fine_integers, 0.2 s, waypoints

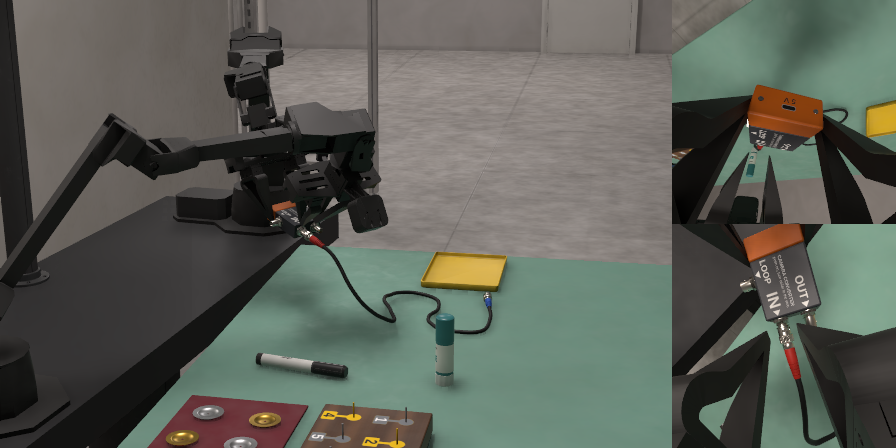R 372 -63 160, -51 35 -79, 57 82 0, 24. L 306 -7 156, 31 -15 -94, 54 84 5, 50. Camera 969 -1599 628, -33 90 -28, 94 34 -2
37243,-6334,16019,-7433,-23807,-2519,2394,30562,-652,15575,8004,26718,-780,4960

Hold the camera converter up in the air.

37026,-6177,13368,-7000,-23945,-2723,2395,30541,-630,15568,8108,26711,-839,4490
